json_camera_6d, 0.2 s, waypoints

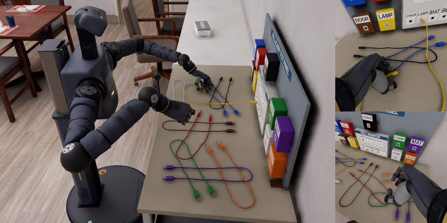R 53 20 1226, 7 42 90, 100 2 -9, 14, tips 18 26 107, 18 67 108, 6 43 75, -10 40 67, -21 39 59. L 218 -118 1798, 10 99 11, -99 11 -9, 7, tips 17 -32 106, 18 -63 108, 7 -44 74, -10 -40 66, -21 -39 60. Base. Camera 941, -4 -82 -57
{"right": {"position": [0.053, 0.020, 1.226], "rotation": [0.053, -0.906, 0.421, 0.996, 0.018, -0.088], "gripper": 0.014, "thumb": [0.018, 0.026, 0.107], "index": [0.018, 0.067, 0.108], "middle": [0.006, 0.043, 0.075], "ring": [-0.010, 0.040, 0.067], "little": [-0.021, 0.039, 0.059]}, "left": {"position": [0.218, -0.118, 1.798], "rotation": [0.103, 0.103, -0.989, -0.990, 0.109, -0.092], "gripper": 0.007, "thumb": [0.017, -0.032, 0.106], "index": [0.018, -0.063, 0.108], "middle": [0.007, -0.044, 0.074], "ring": [-0.010, -0.040, 0.066], "little": [-0.021, -0.039, 0.060]}, "base": [0.000, 0.000, 0.000]}

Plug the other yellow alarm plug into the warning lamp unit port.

{"right": {"position": [0.053, 0.020, 1.226], "rotation": [0.053, -0.906, 0.421, 0.996, 0.018, -0.088], "gripper": 0.015, "thumb": [0.018, 0.026, 0.107], "index": [0.018, 0.068, 0.108], "middle": [0.006, 0.043, 0.075], "ring": [-0.010, 0.040, 0.067], "little": [-0.021, 0.039, 0.059]}, "left": {"position": [0.216, -0.115, 1.799], "rotation": [0.101, 0.109, -0.989, -0.990, 0.112, -0.089], "gripper": 0.006, "thumb": [0.017, -0.032, 0.106], "index": [0.017, -0.061, 0.107], "middle": [0.007, -0.043, 0.073], "ring": [-0.010, -0.040, 0.065], "little": [-0.021, -0.039, 0.060]}, "base": [0.000, 0.000, 0.000]}
